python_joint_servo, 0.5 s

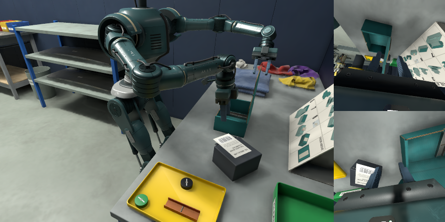R joints 74 39 -79 99 70 -88 60, 497 -160 927, 16 0 -99, 1 100 0, 51. L joints 90 42 -94 66 129 -70 -75, 581 185 1011, 3 -64 -77, 100 0 4, 44. Torso joints 418. Base. Camera 594 -869 1341, -39 77 -50, 89 45 0
right.servo_j([1.285, 0.676, -1.387, 1.736, 1.217, -1.532, 1.049])
right.gripper.move(0.051)
left.servo_j([1.563, 0.732, -1.637, 1.151, 2.250, -1.230, -1.307])
left.gripper.move(0.044)
torso.move(0.418)
base.move(0.000, 0.000, 0.000)

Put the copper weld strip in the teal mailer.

right.servo_j([1.212, 1.062, -1.319, 1.804, 1.277, -1.436, 0.735])
